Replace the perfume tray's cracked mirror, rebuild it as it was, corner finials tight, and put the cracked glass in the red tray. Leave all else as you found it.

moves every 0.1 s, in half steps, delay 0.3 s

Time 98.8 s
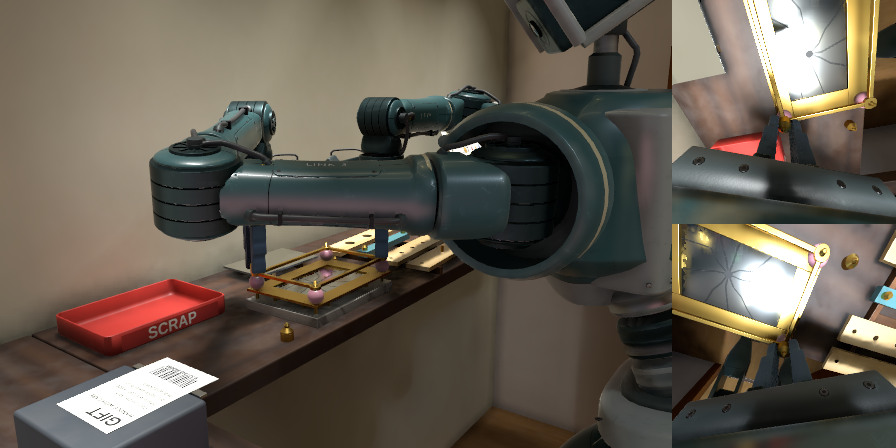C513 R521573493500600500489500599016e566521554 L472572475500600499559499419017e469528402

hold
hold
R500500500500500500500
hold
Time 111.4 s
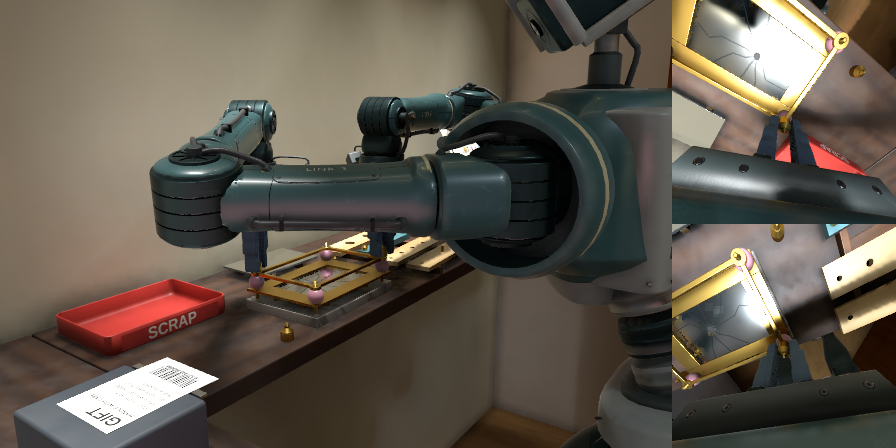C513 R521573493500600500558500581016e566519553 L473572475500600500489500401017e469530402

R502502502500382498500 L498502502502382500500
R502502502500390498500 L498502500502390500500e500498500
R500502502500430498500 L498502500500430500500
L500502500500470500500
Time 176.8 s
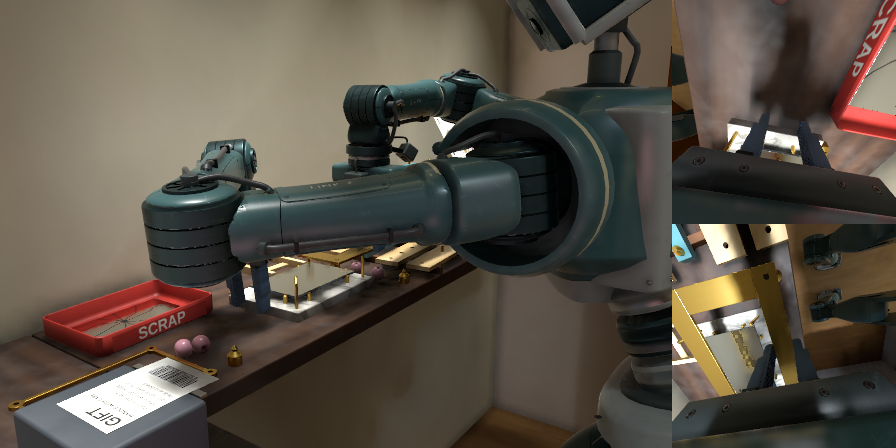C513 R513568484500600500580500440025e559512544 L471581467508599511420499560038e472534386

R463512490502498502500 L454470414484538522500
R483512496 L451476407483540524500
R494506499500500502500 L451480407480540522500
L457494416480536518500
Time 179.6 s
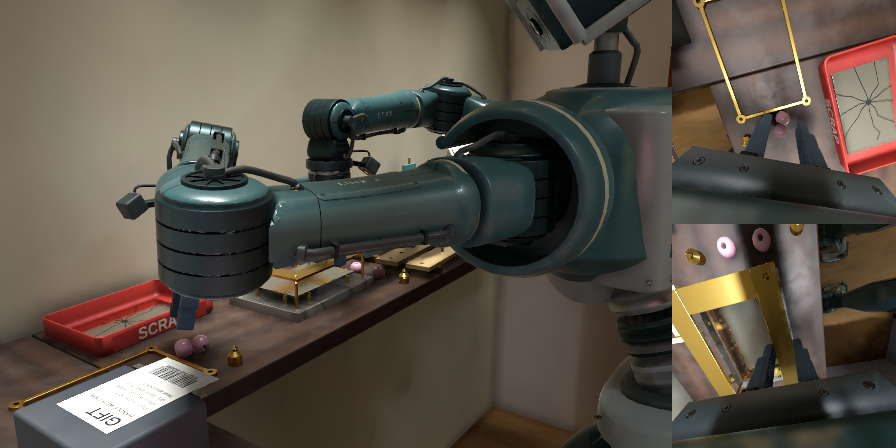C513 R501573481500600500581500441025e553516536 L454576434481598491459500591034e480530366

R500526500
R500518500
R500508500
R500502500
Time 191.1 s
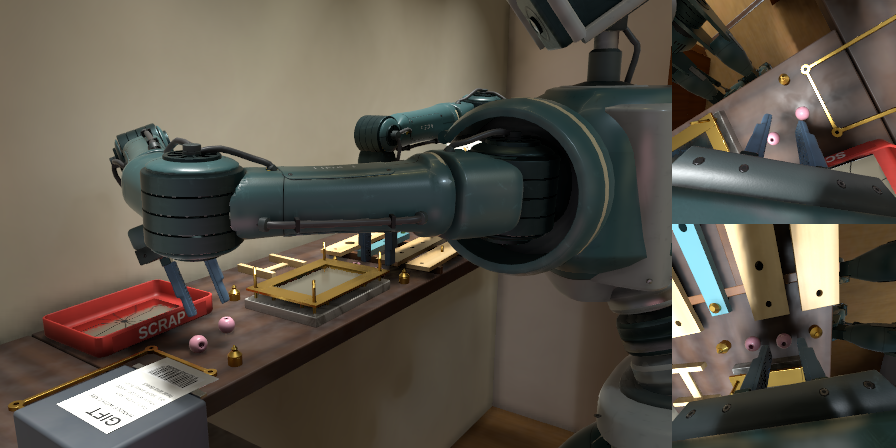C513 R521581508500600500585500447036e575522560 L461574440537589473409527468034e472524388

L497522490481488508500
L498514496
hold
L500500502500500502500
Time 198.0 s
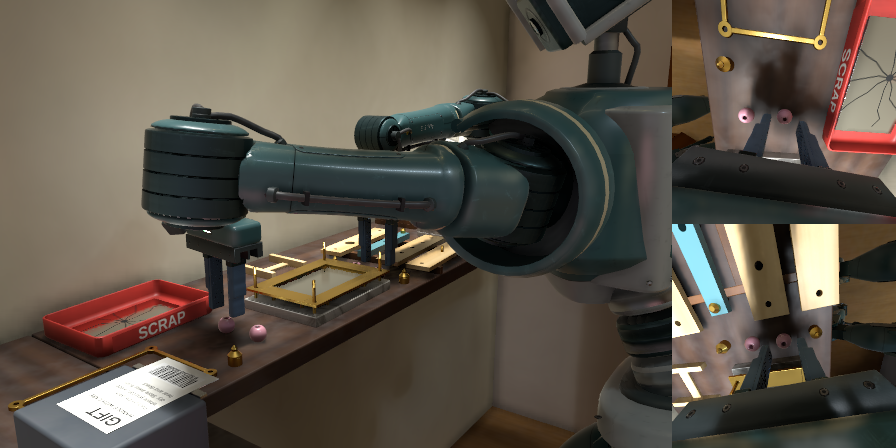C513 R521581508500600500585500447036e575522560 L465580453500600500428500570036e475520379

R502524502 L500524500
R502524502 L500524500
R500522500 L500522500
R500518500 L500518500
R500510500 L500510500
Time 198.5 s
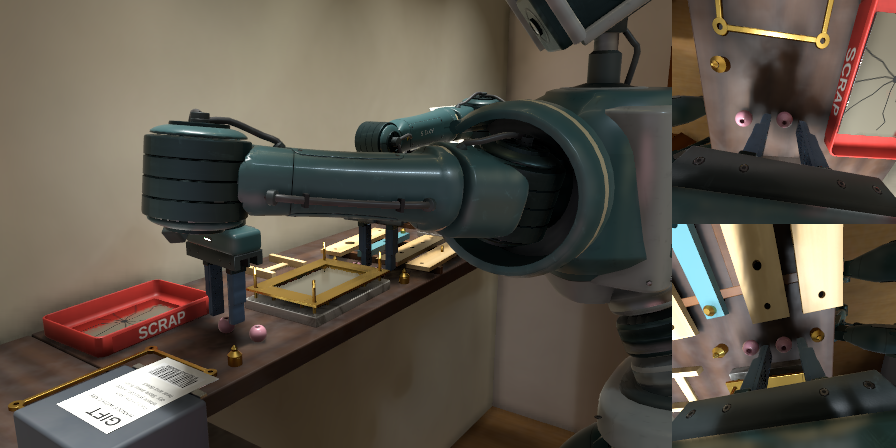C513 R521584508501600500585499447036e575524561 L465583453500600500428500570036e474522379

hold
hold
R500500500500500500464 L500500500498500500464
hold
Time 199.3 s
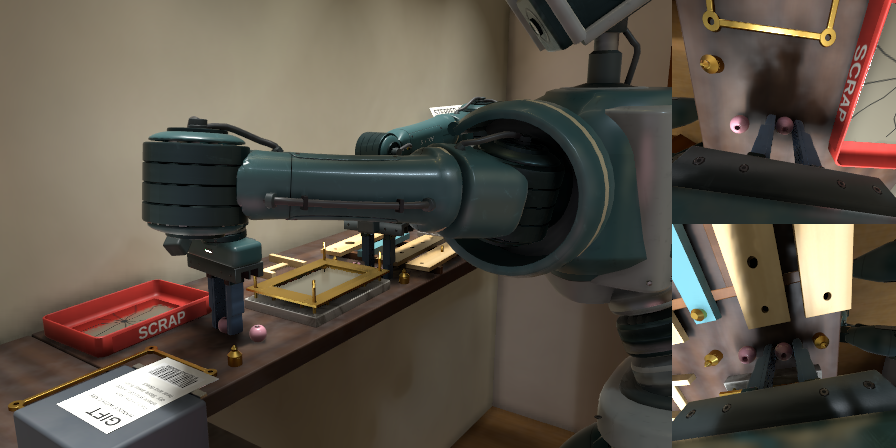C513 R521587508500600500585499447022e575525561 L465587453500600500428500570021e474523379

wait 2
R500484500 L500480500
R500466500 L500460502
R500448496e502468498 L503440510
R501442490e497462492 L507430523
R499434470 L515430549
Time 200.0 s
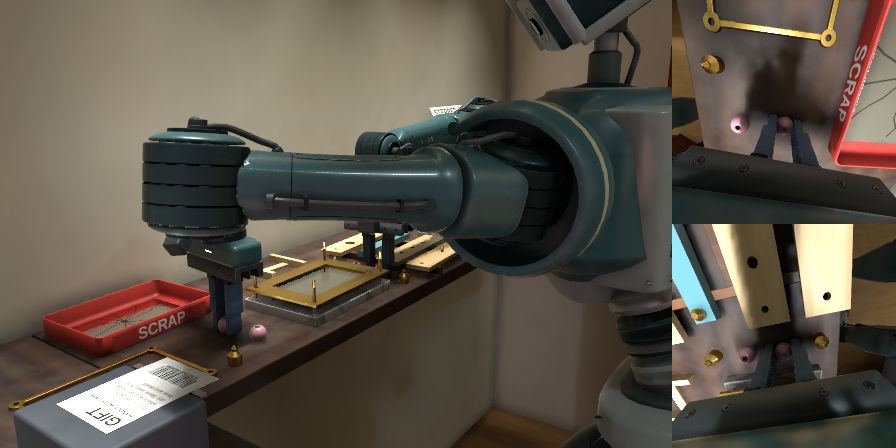C513 R521585508500600500585500447022e575524561 L465584453500600500428500570021e474522379

R498430450 L524434574
R498434442 L527440584e489460582
R498444446 L527448580e494462577
R500468460 L520472558e498476557
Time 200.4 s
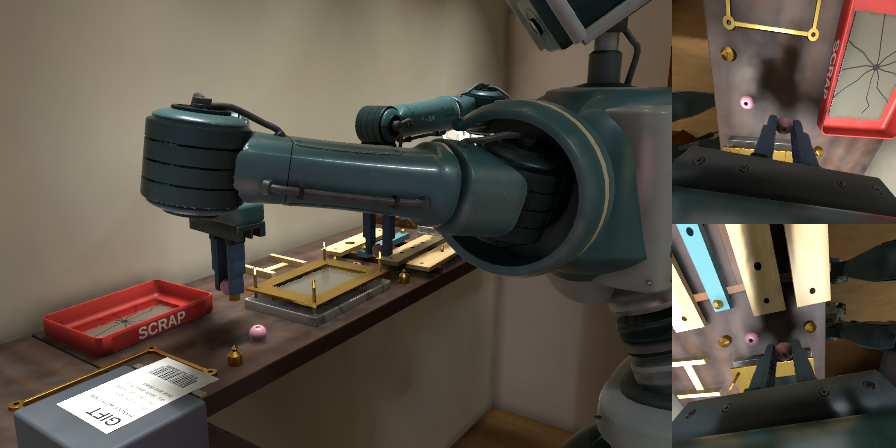C513 R521573504500600500585500447022e573516558 L467570460500600500428500570021e473516388

R499490476 L512498535
R499502488 L504506518
hold
hold
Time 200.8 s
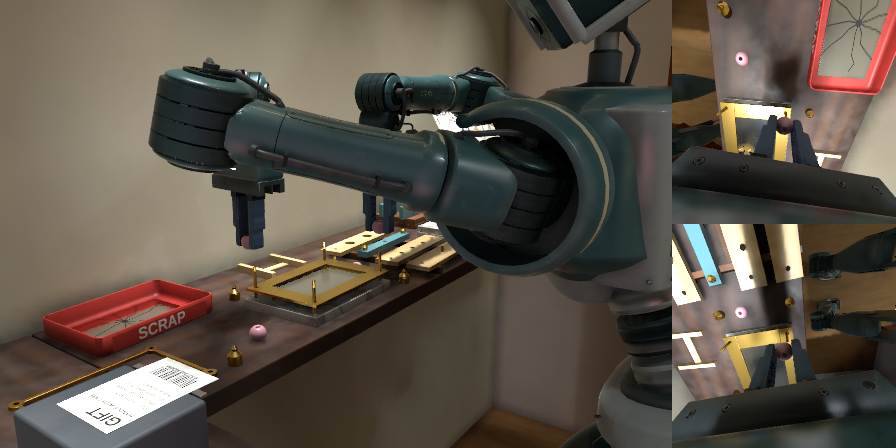C513 R521563495501600500585500447022e568511553 L472562474500600500428500570021e472511400

hold
hold
R500516502 L500516500
R500530504 L502532500
R500536504 L500538500
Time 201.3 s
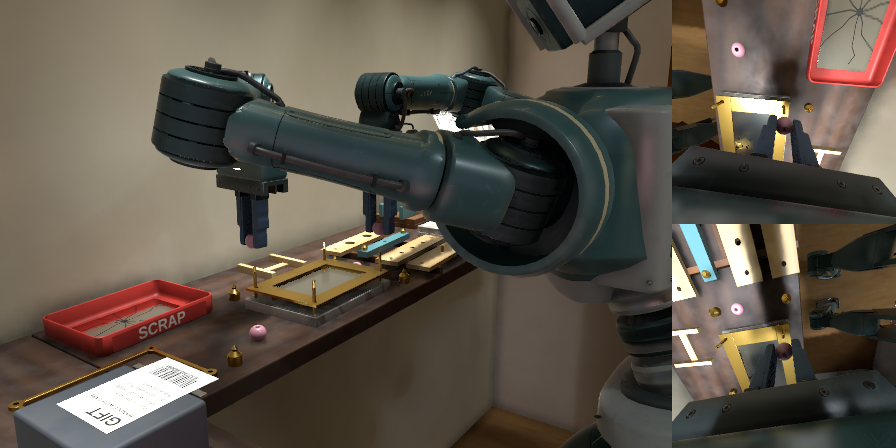C513 R521564493501600500585499447022e568511552 L472562476500600500428500570021e472511401

R500532502 L500532500
R500526500 L500524500
R500520500 L500520500
R500526500 L500526500
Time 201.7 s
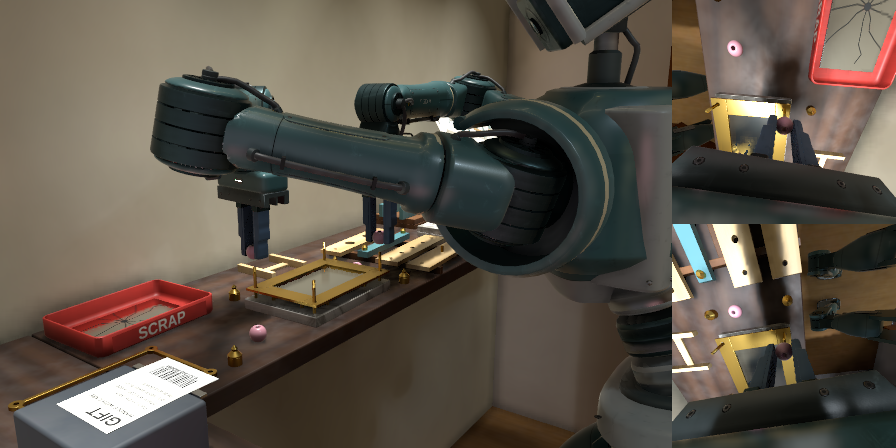C513 R521569494501600500585499447022e567514553 L472568476500600500428500570021e471514401

R500536500 L500536500
R500536500 L500536500
R500526500 L500528500
R500514500
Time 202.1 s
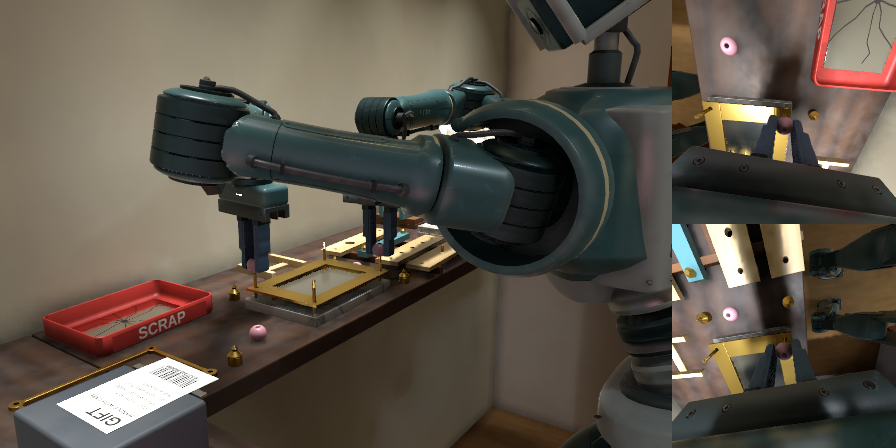C513 R521575494501600500585499447022e567517554 L472574476500600500428500570021e471516401

L500504500
hold
hold
R500502500500500500514 L500502500500500500515
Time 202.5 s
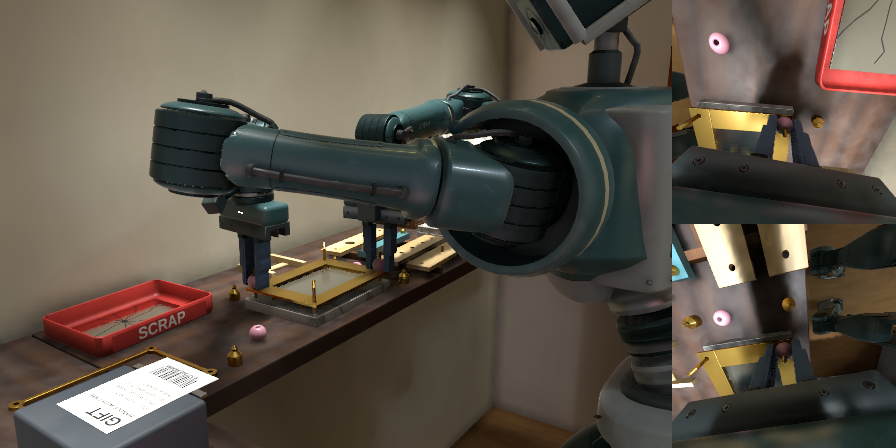C513 R521579494500600500585500447022e567519554 L472578476500600500428500570021e470518401

hold
hold
hold
R500490500 L500488500
R500474500 L500472500e504480500
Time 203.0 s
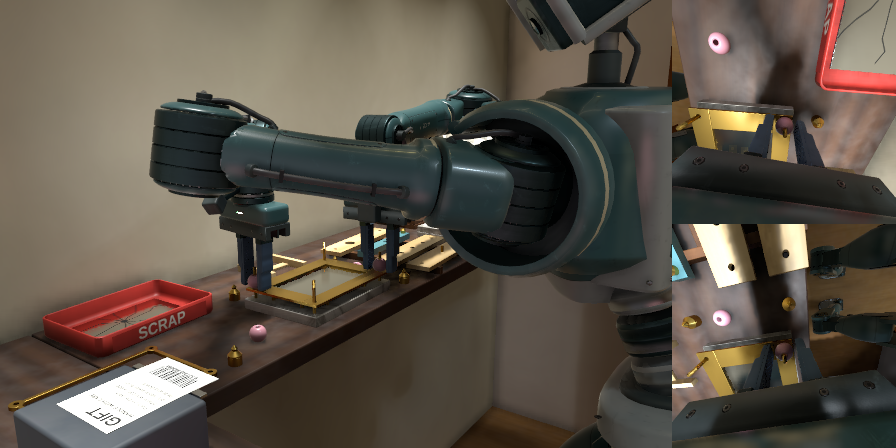C513 R521580494500600500585500447036e567519554 L472579476500600500428500570036e470518401

R500460500 L500454500
R500450500 L500442500
R495456511 L502452482
R487470530500498500500 L507478451500498500500
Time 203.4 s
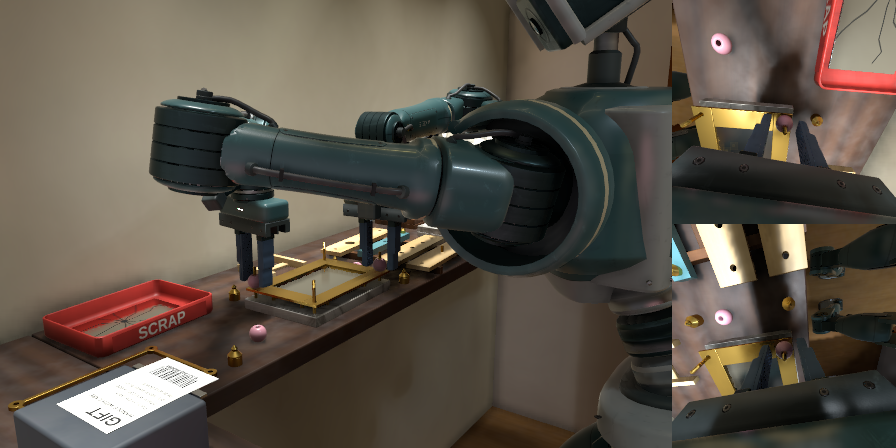C513 R521576494500600500585500447036e567517554 L472575476500600500428500570036e471515401

R478496553 L513510420
R469522570500498500500 L514530406500496498500
R468540576500498500500 L513538402
R470544574 L514540406
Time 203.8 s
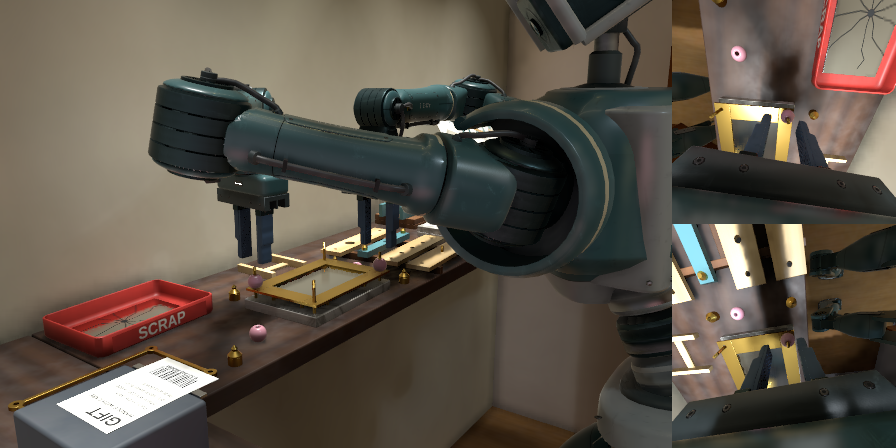C513 R519569498500600500585500447036e570515555 L473568469500600500428499569036e472514392

R476540557502498502500 L512538426498498500500
R488536534 L507536455
R493526513 L504528479
R498514504500500500500 L501514494500500500500
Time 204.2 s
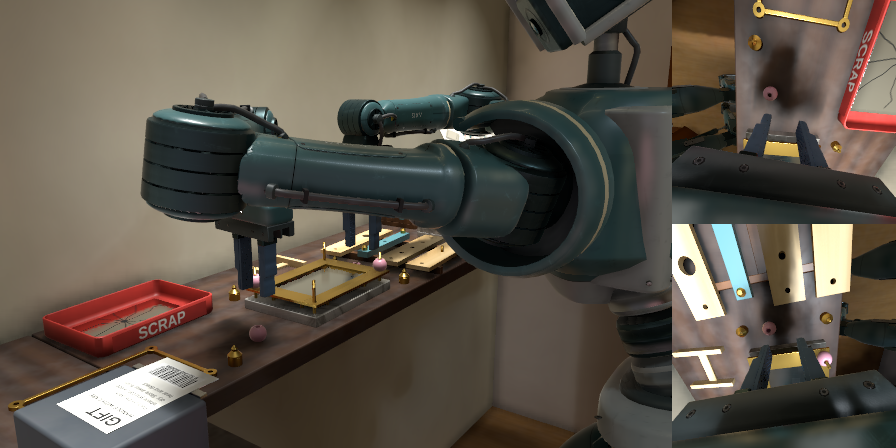C513 R513576513500600500586500448036e573521559 L476575450500600501427500568036e477521373

hold
R500500500
hold
hold
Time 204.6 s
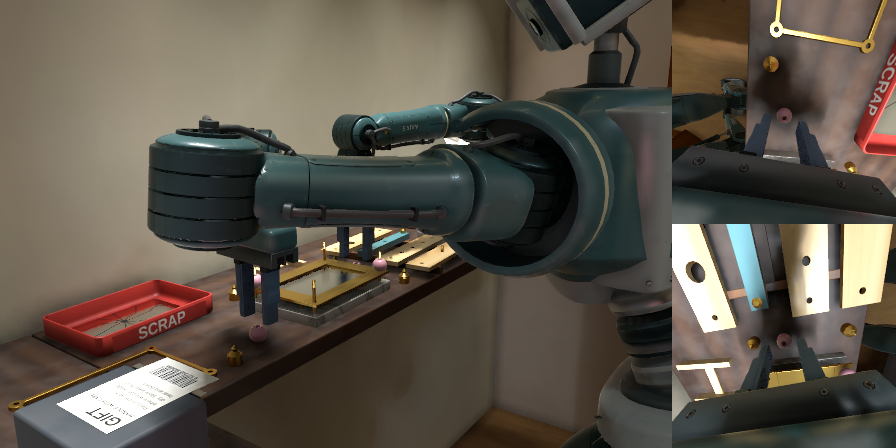C513 R511581516500600500586500449036e573523559 L477580446500600500426500567036e478523371

R502508500 L500510498e500498502
R502518500 L500518496e502498498
R500524502 L498524496
R500524502 L498524498
R500520500 L500522500
R500518500 L502518500
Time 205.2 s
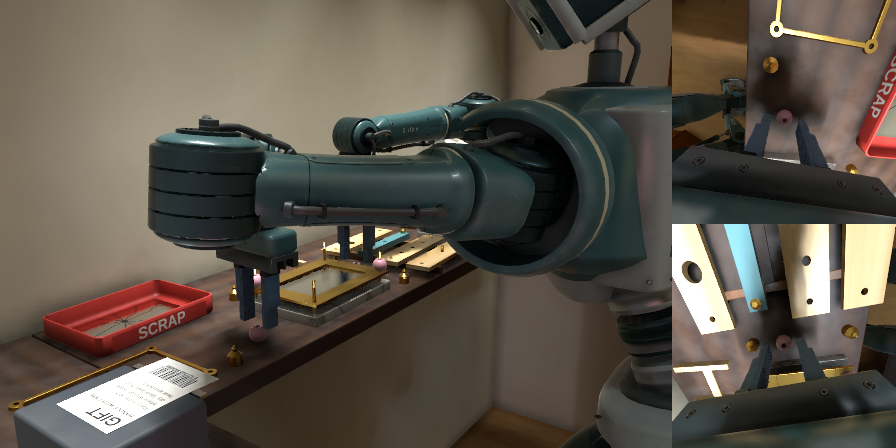C513 R512583516500600500586500449036e573524559 L477582445500600500426500567036e478523370

R500510500 L500510500
R500504500 L500504500
hold
R500500500500500500464 L500500500500500500465
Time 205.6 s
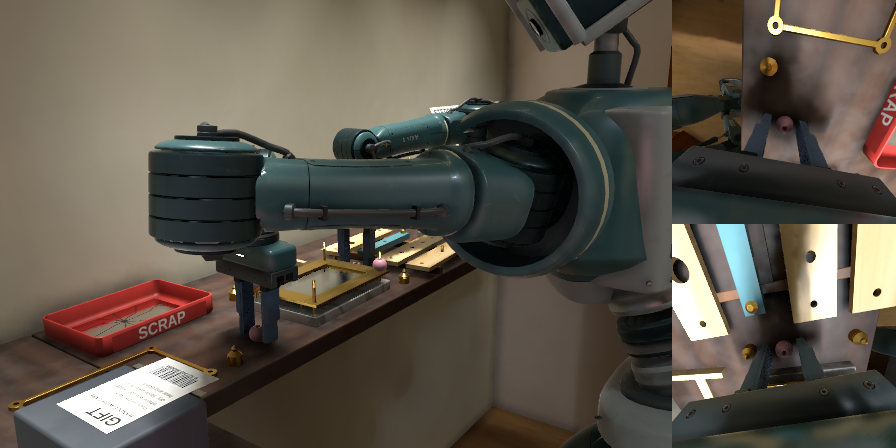C513 R512587516500600500586500449036e573526560 L477586445500600500426500567036e478524371

hold
hold
hold
hold
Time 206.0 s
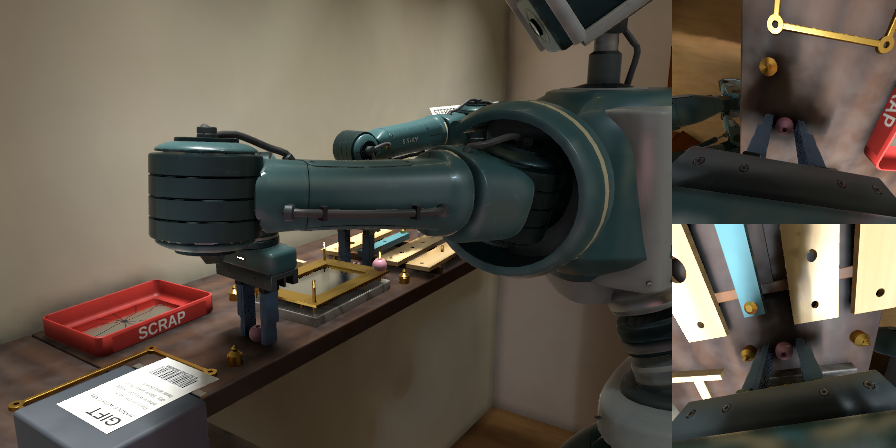C513 R512587516500600500586500449024e573526560 L477587445500600500426500567022e478524371

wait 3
R500484500 L500480500
R500466500e502478500 L502460502
R498448498e500468496 L507440505
R491440495e495468492 L517432512
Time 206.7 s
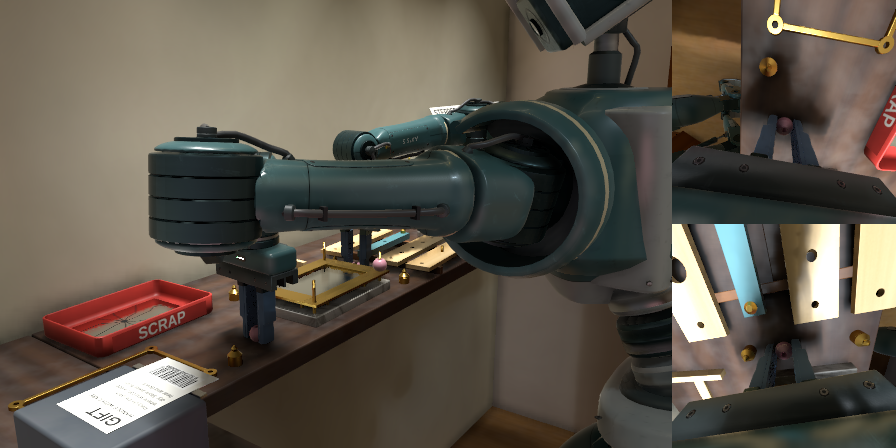C513 R512587516500600500586500449021e573525560 L477586445500600500426500567021e478524370

R470434487e479466478 L540430530
R454430481 L561434546
R445432478 L570440551
R449442479 L564448547
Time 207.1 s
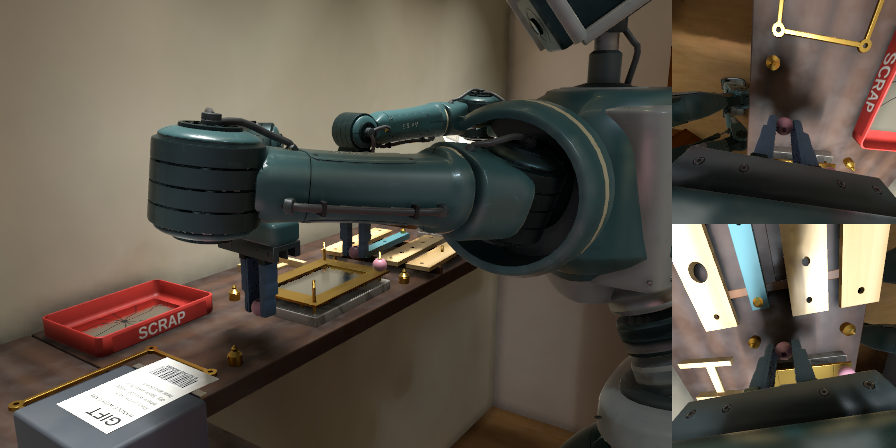C513 R510576515500600500586500449021e571519557 L479574447500600500426500567021e477519373

R464468486 L548474535e493468545
R477492490 L531498523
R487504495 L513506511
hold
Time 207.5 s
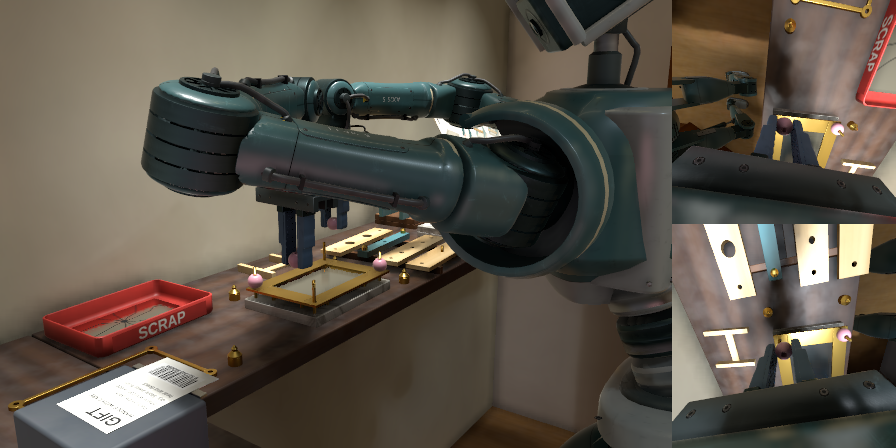C513 R500563511500600500586500449021e564513549 L492562457499600500426500567021e475511385

hold
hold
hold
R500516502 L500516500
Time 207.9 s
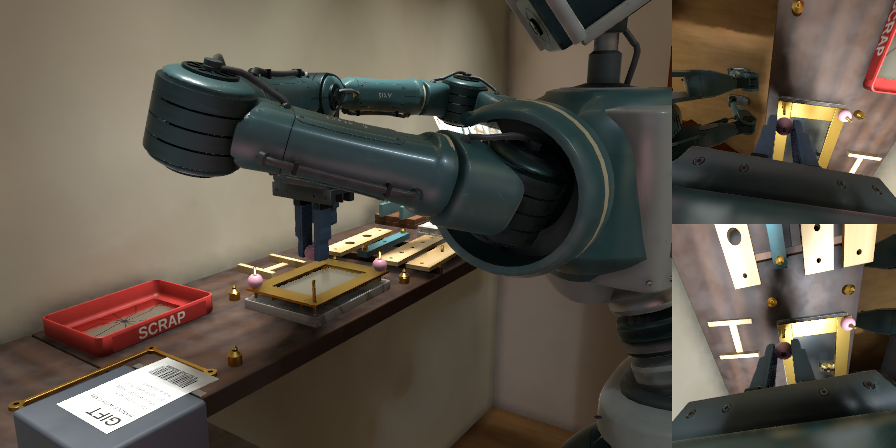C513 R498563510500600501586500449021e562513548 L495563459500600500426500567021e474510387

R500530502 L500530502
R500536502 L500536502
R500530502 L500532500
R500524500 L500524500
R500522500 L500522500
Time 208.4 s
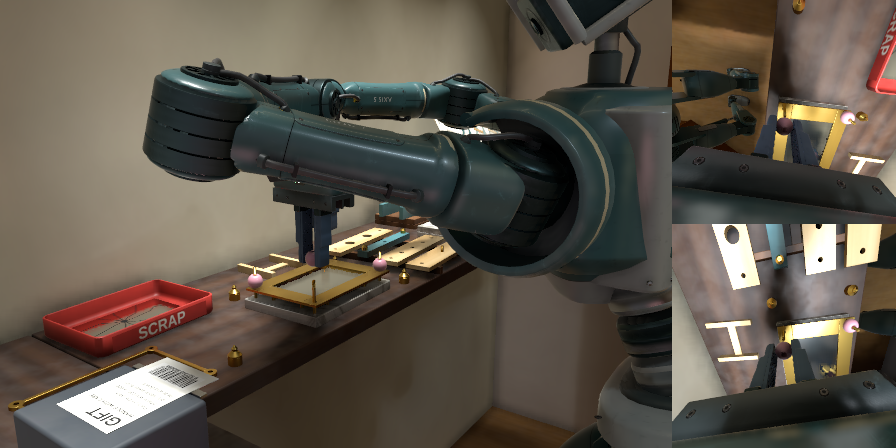C513 R498568511500600501586500449021e562516549 L495567459500600500426500567021e474512387

R500528500 L500528500
R500536500 L500536500
R500534500 L500534500
R500526502 L500526500
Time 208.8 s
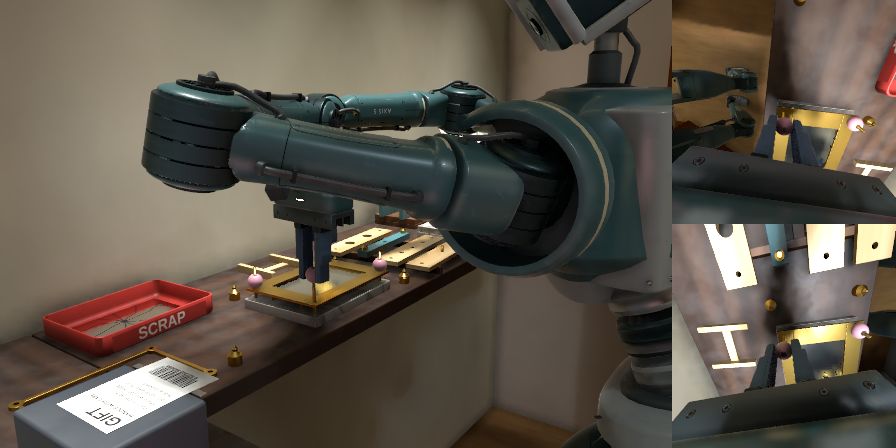C513 R498573511500600501586500449021e562519549 L495572459500600500426500567021e473515388

R500514500
R500506500 L500504500
hold
hold
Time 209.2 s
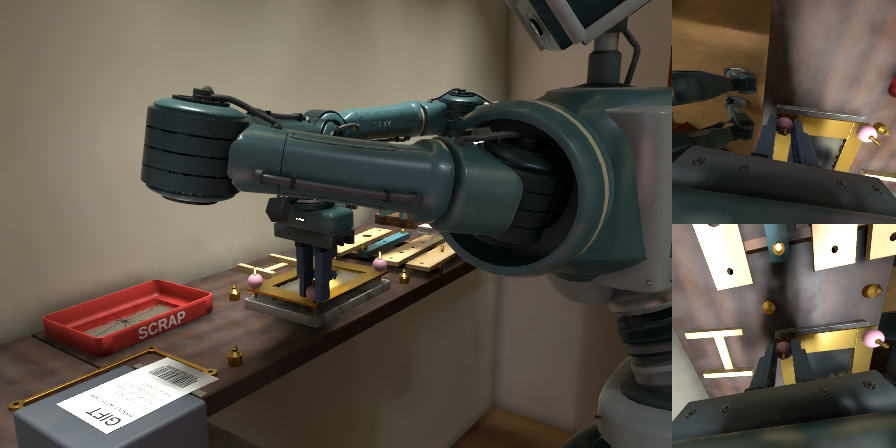C513 R498579511500600501586500449021e562521550 L495578459500600500426500567021e472517388

R500502500500500500515 L500502500500500498515
hold
hold
hold
R500488500 L500488500
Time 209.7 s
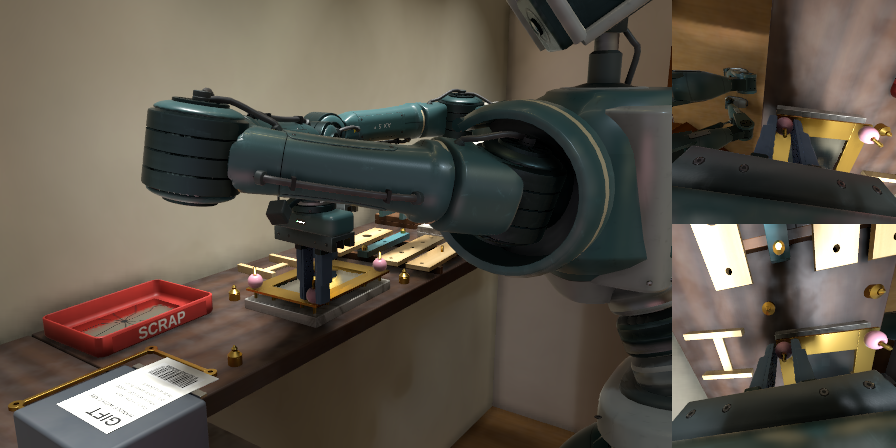C513 R498579511500600501586500449029e562522550 L495579459500600500426501567027e472517388

R500470500 L500470500
R500450500 L498450500e505476493
R500438500498498500500 L498438500e508468495
R516446498500476500496 L486448483500498500490
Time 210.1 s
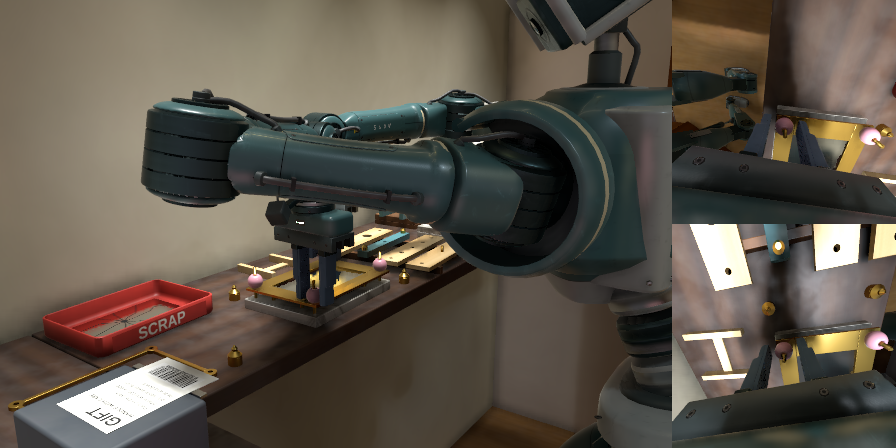C513 R498578511500600501586500449036e562520550 L495577459501600500426501567036e473516388

R540470498500438500500 L464474452
R562492495500408500500 L444498426500498500500
R572508494500394498500 L434512413500496502500
R574514496500390498500 L432520411
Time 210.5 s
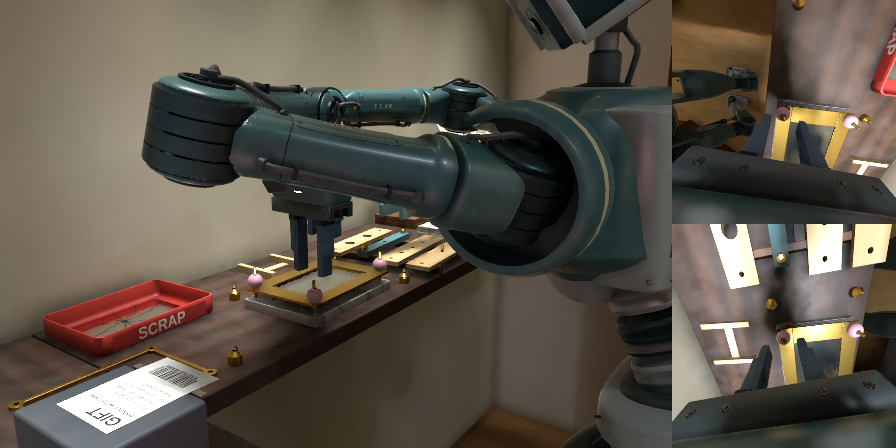C513 R500567511500600500591500459032e565516551 L493566457501600500426500567028e475513382

R572516496500390500500 L430522411498496500500
R572516496500388500500 L430522409498496500500
R574516494502388498500e539512528 L429522407498496500500
R572516494502390498500e539512526 L430522409
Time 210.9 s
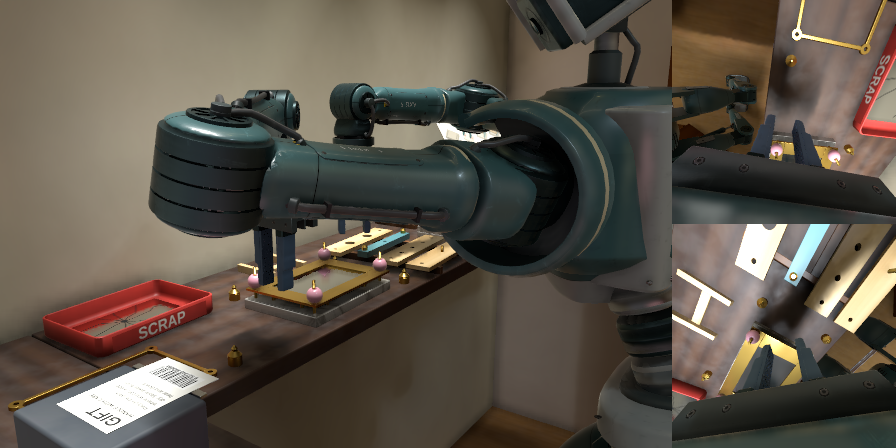C513 R514568510500600500594500533032e573519559 L480569439500600501424500565026e483522362

R568516495500396498500e537514522 L430522409498496502500
R556520498500414498500 L432522411498496502500
R538524498500442498500 L434520415498496500500
R520524498500470500500 L446522431
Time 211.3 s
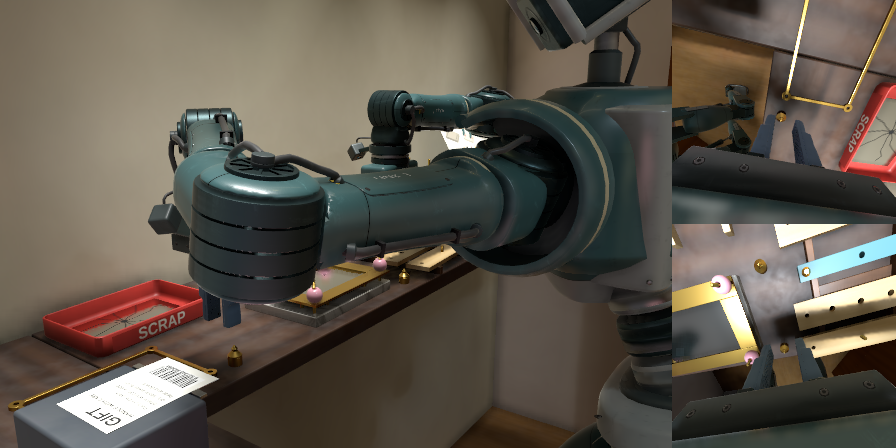C513 R529571509499600500543500590032e582522564 L465573420501600501423500564026e493529350

L465530458
R502504502500498500500 L486526481500498502500
R500500500 L495514492
hold
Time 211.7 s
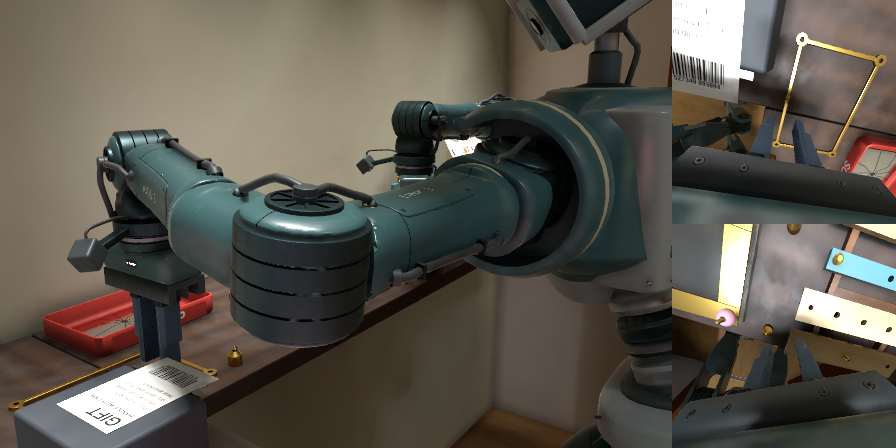C513 R536576508500600500507500600032e585525566 L453578405501600500421501562026e498531345

hold
hold
hold
L500508500
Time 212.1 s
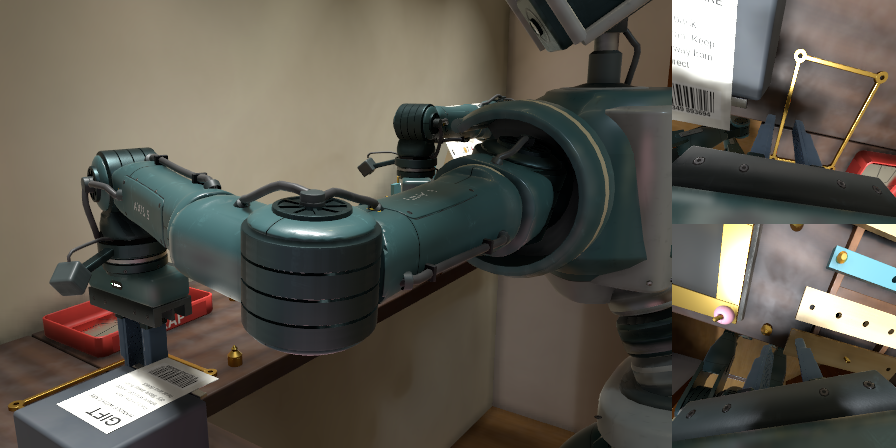C513 R536576508500600500507500600032e585525566 L452581403500600500421500561026e499532345

L500518500
L502524500
L500524500
L500522500
L500518500
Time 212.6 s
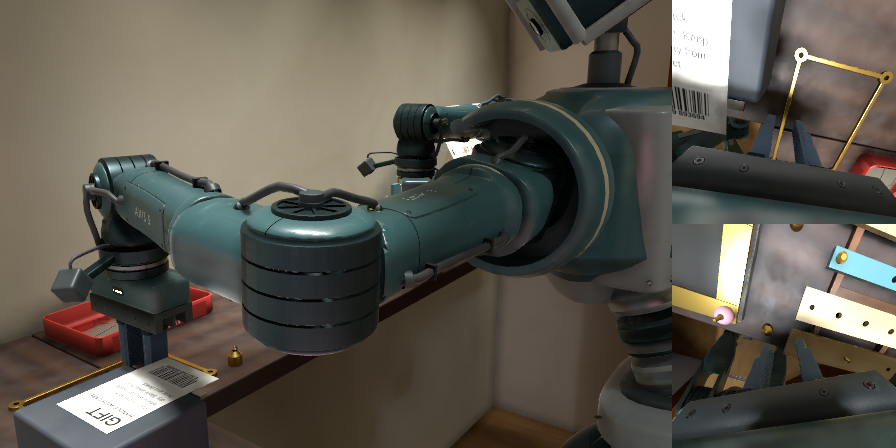C513 R536576508500600500507500600032e585525566 L452584403500600500421500561026e499532345

L500510500
hold
hold
L500500500500500500474
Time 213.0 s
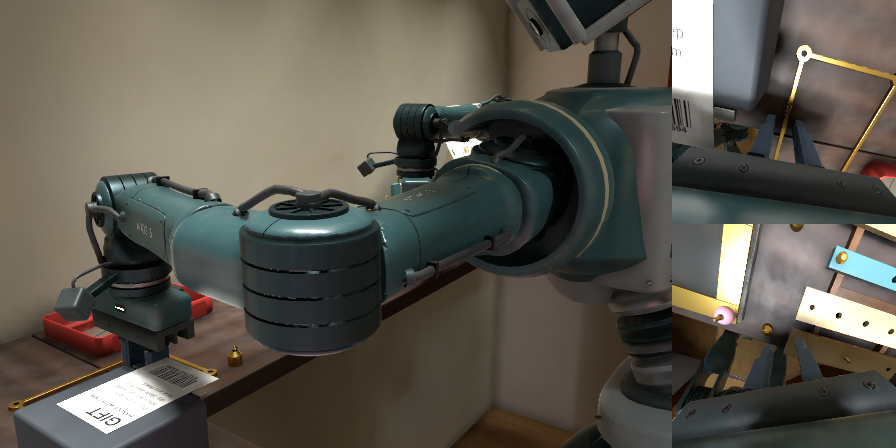C513 R536576508500600500507500600032e585525566 L452587403500600500421500561026e499532345

hold
hold
hold
hold
hold
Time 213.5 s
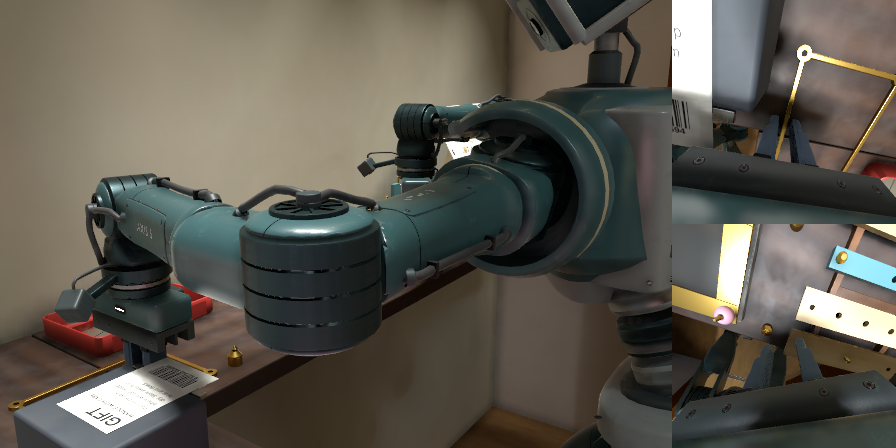C513 R536576508500600500507500600032e585525566 L452587403500600500421500561008e499532345

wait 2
L500480500
L500458500
L500434502
L505424510
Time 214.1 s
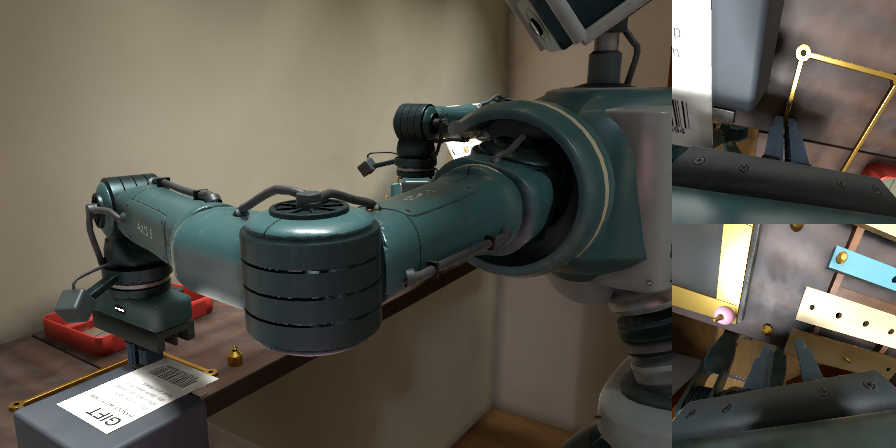C513 R536576508500600500507500600032e585525566 L452587403500600500421500561005e499532345

L524436532
L543454560
L559476576
L566488587
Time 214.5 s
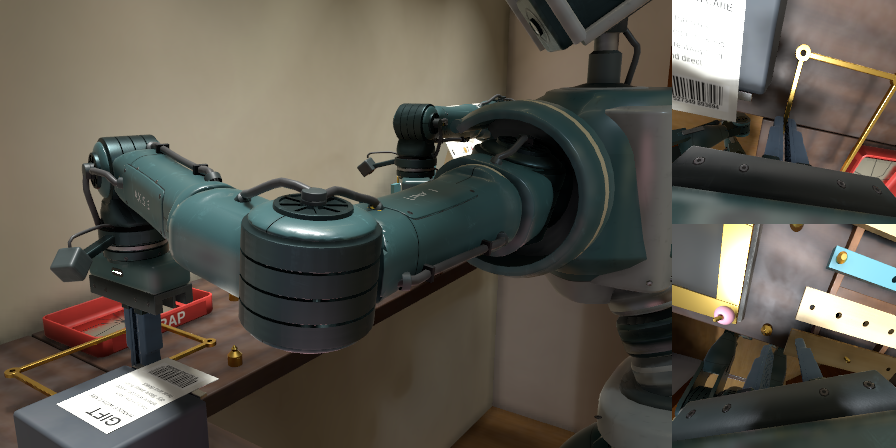C513 R536576508500600500507500600032e585525566 L453573404500600501421500561005e497531346

L568494589e462474542
L568494589e457468551
L568492589e456464557
L566494589e455464565
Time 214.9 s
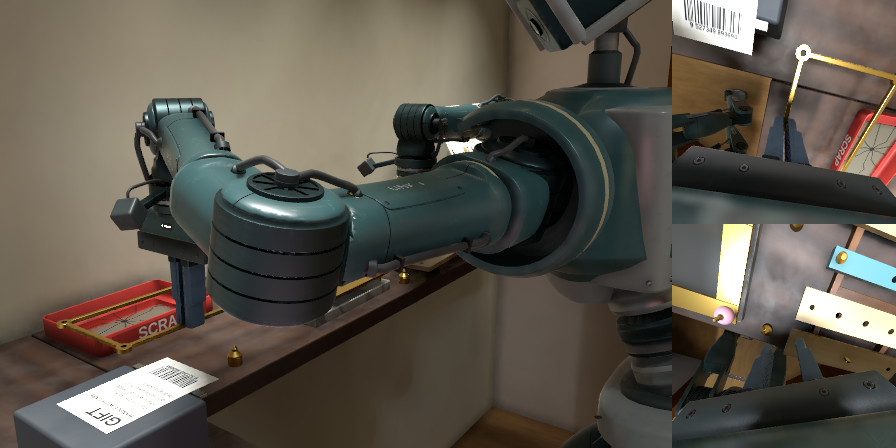C513 R536576508500600500507500600032e585525566 L465569420500600500421500561005e490527353

L566494589502498498500
L568492589
L568492591
L568494589e469460600
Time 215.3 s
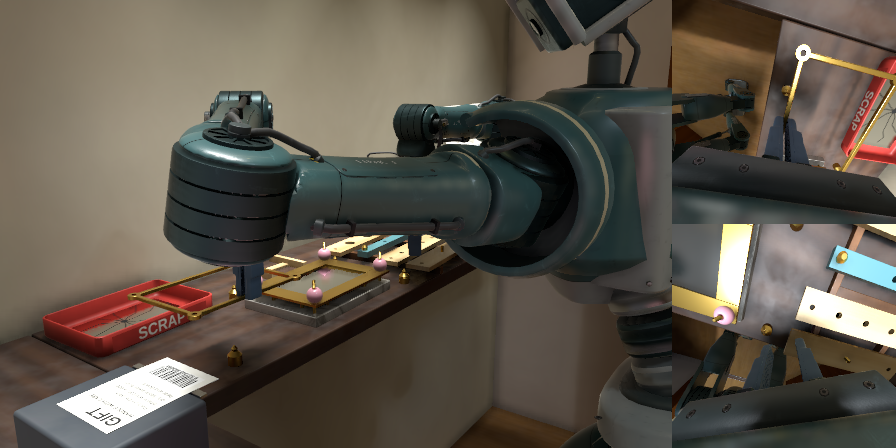C513 R536576508500600500507500600032e585525566 L479567439500600499421500561005e481519367

L568494589
L566492587
L564492586
L559496578e499474599
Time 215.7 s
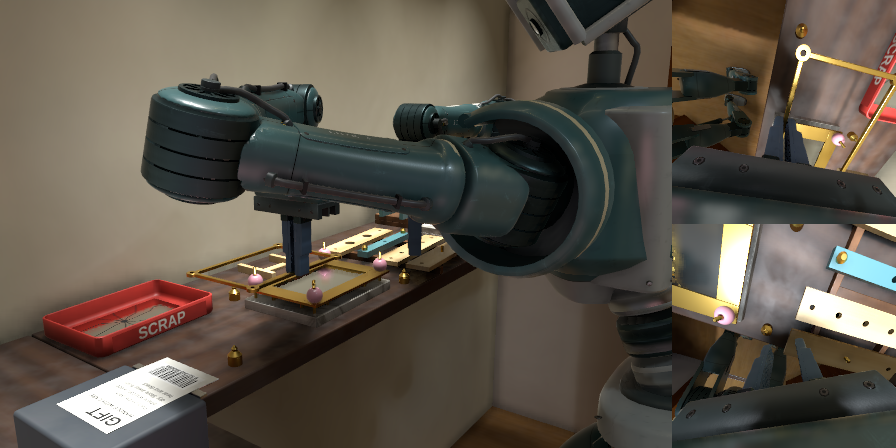C513 R536576508500600500507500600032e585525566 L493566457500600499420501560005e474511388

L540508556
R500500500 L524518532502500500500
L509516511
hold
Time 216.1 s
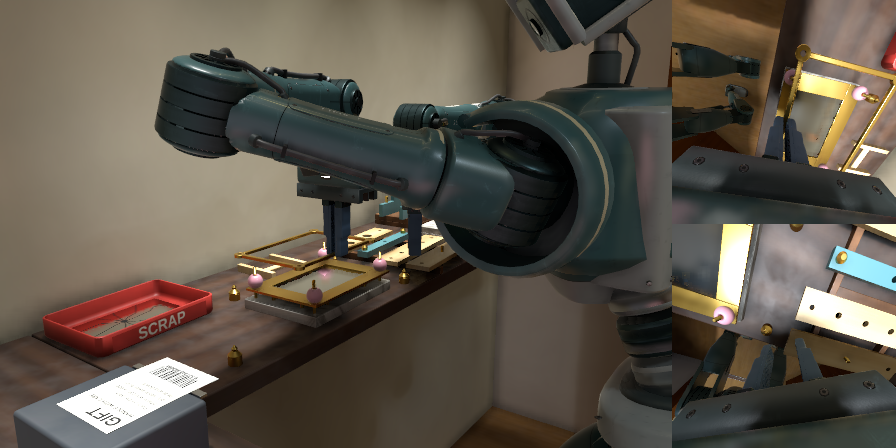C513 R536576508500600500507500600032e585525566 L506565474500600499420501560005e473506408

hold
L498500500
hold
hold
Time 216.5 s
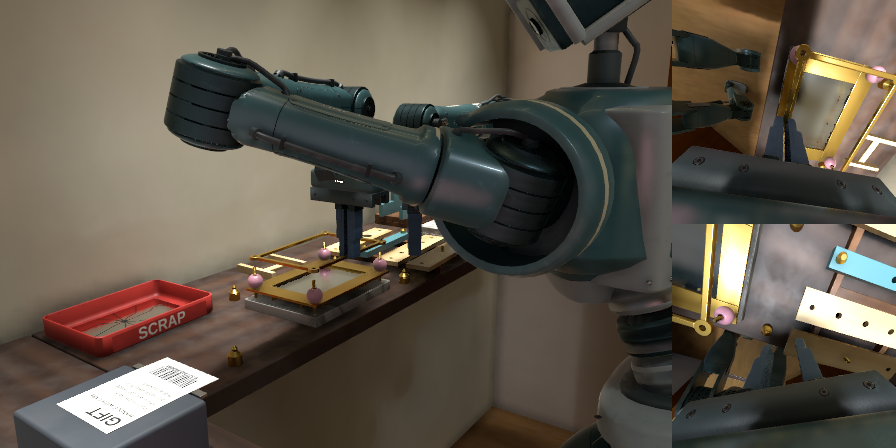C513 R536576508500600500507500600032e585525566 L508568476500600500420500560005e473507410

hold
L500508500
L498514502
L498516502500498500500
L498512500
L500510500
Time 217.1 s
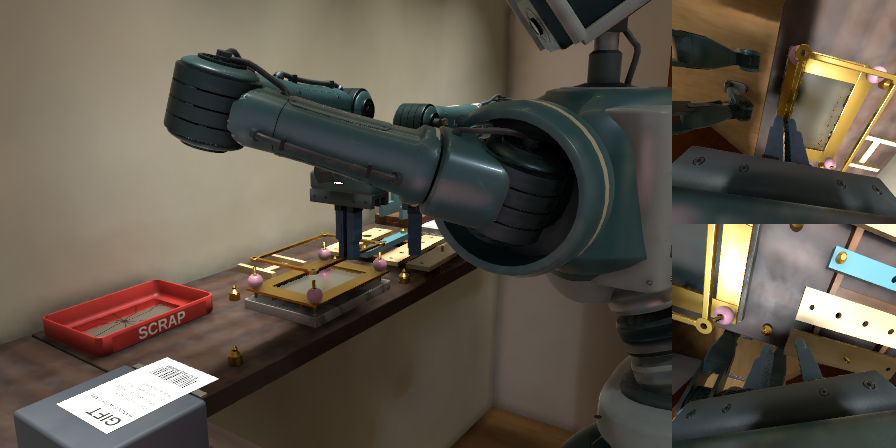C513 R536576508500600500507500600032e585525566 L508569476500600500420500560005e473508410

L500510500
hold
hold
hold
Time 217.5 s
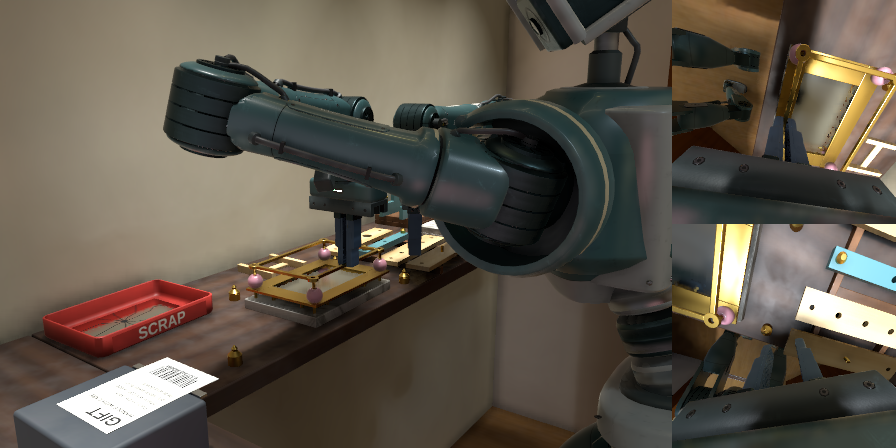C513 R536576508500600500507500600032e585525566 L507571477500600500419500559005e472509411

L500510500
L500518500
hold
L502504500
hold
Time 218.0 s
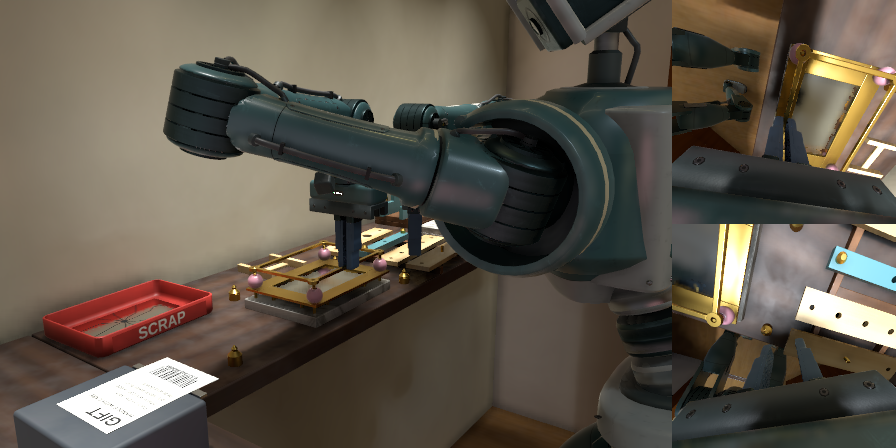C513 R536576508500600500507500600032e585525566 L507573476500600500419500559005e472510411

hold
hold
L500502500500500500521
hold
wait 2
